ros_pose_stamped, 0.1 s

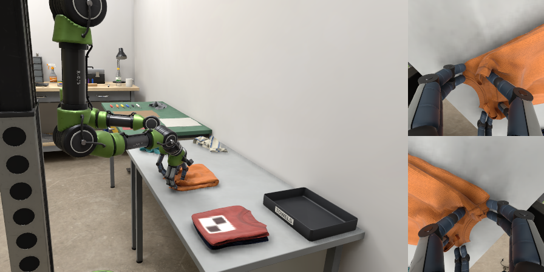R 443 -62 830, 6 5 -100, -86 -51 -8, 37, tips 0 -28 146, 12 26 146, -12 27 146. L 450 61 829, 5 -6 -100, 86 -51 7, 37, tips 0 27 146, 12 -26 147, -12 -26 147. Base. Camera 31 -1201 1372, 40 88 -27, 91 -40 5
right_pose: {position: {x: 0.4430, y: -0.0618, z: 0.8298}, orientation: {x: -0.868, y: 0.495, z: -0.012, w: 0.037}}
right_gripper: {position: 0.0374}
right_thumb: {thumb_x: 0.0000, thumb_y: -0.0280, thumb_z: 0.1456}
right_index: {index_x: 0.0115, index_y: 0.0264, index_z: 0.1464}
right_middle: {middle_x: -0.0115, middle_y: 0.0265, middle_z: 0.1465}
left_pose: {position: {x: 0.4502, y: 0.0612, z: 0.8294}, orientation: {x: 0.869, y: 0.493, z: 0.009, w: 0.037}}
left_gripper: {position: 0.0367}
left_thumb: {thumb_x: 0.0000, thumb_y: 0.0275, thumb_z: 0.1457}
left_index: {index_x: 0.0115, index_y: -0.0264, index_z: 0.1467}
left_middle: {middle_x: -0.0115, middle_y: -0.0263, middle_z: 0.1465}
base: {forward: 0.0000, left: 0.0000, turn_left: 0.000}

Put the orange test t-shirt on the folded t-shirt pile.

right_pose: {position: {x: 0.4386, y: -0.0645, z: 0.8303}, orientation: {x: -0.868, y: 0.494, z: -0.012, w: 0.037}}
right_gripper: {position: 0.0454}
right_thumb: {thumb_x: 0.0000, thumb_y: -0.0322, thumb_z: 0.1456}
right_index: {index_x: 0.0115, index_y: 0.0306, index_z: 0.1464}
right_middle: {middle_x: -0.0115, middle_y: 0.0308, middle_z: 0.1464}
left_pose: {position: {x: 0.4463, y: 0.0629, z: 0.8288}, orientation: {x: 0.869, y: 0.493, z: 0.010, w: 0.038}}
left_gripper: {position: 0.0459}
left_thumb: {thumb_x: 0.0000, thumb_y: 0.0323, thumb_z: 0.1457}
left_index: {index_x: 0.0115, index_y: -0.0312, index_z: 0.1467}
left_middle: {middle_x: -0.0115, middle_y: -0.0311, middle_z: 0.1465}
base: {forward: -0.0001, left: 0.0000, turn_left: 0.000}
